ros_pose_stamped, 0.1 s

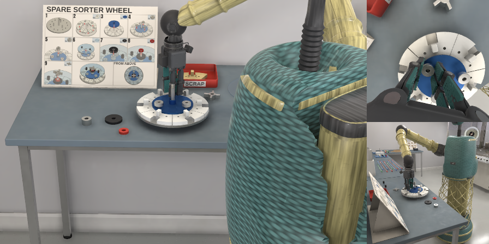R 774 -190 78, 0 0 -100, -99 16 0, 27. Base. Camera -723 932 958, 69 -54 -47, -61 -79 2
pose: {position: {x: 0.7741, y: -0.1904, z: 0.0781}, orientation: {x: 0.650, y: -0.760, z: -0.001, w: 0.001}}
gripper: {position: 0.0267}
base: {forward: 0.0000, left: 0.0000, turn_left: 0.000}

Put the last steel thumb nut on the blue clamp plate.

pose: {position: {x: 0.7745, y: -0.1887, z: 0.0757}, orientation: {x: 0.450, y: -0.893, z: 0.004, w: 0.003}}
gripper: {position: 0.0000}
